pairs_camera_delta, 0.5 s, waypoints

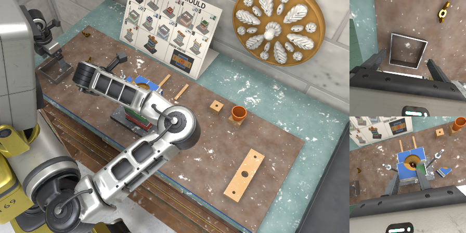R -152 -95 1011, 34 5 94, 81 49 -32, 44. L -487 -221 1288, -1 54 84, 80 51 -33, 110. Base. Camera 1893, 0 -54 -84

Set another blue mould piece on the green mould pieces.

R: position x=-4 y=+8 z=+27 rotation rx=+0.4 ry=-0.6 rz=-0.1 grip=-12 | L: position x=+0 y=+0 z=-1 | base forward=+0 left=+0 turn_left=+0.0
